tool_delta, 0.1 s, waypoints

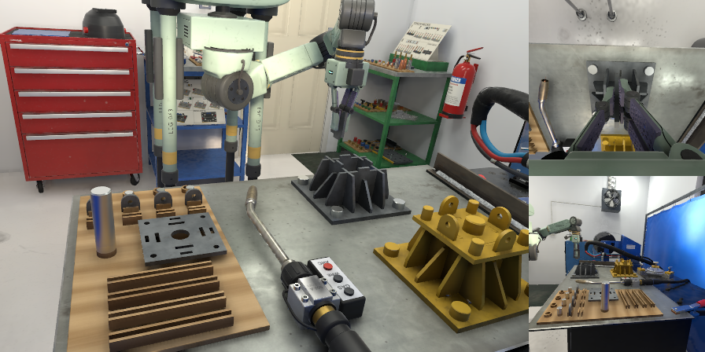R 200 256 925, 0 100 -1, 93 1 38, 5. Base. Camera 432, 3 40 91, 100 -8 0

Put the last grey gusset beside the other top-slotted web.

R502509598499500497495 B499500500
